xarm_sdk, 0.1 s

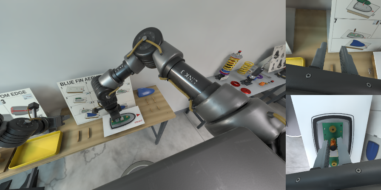R 453 39 72, 0 0 -100, 98 21 0, 17. L 512 308 146, 65 -14 -74, -21 -98 0, 28. Base. Camera 124 -25 628, 63 -22 -75, -32 -95 0
right.set_servo_cartesian([453.2, 39.2, 72.0, 180.0, 0.1, 102.0])
right.set_gripper_position(133)
left.set_servo_cartesian([512.2, 308.1, 146.4, -179.9, -42.0, -12.1])
left.set_gripper_position(220)
base.move(0.0, 0.0, 0.0)

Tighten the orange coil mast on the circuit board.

right.set_servo_cartesian([453.1, 39.7, 71.9, 180.0, 0.1, 131.5])
left.set_servo_cartesian([512.3, 307.8, 146.6, -179.9, -42.0, -12.1])
base.move(0.1, 0.0, 0.0)
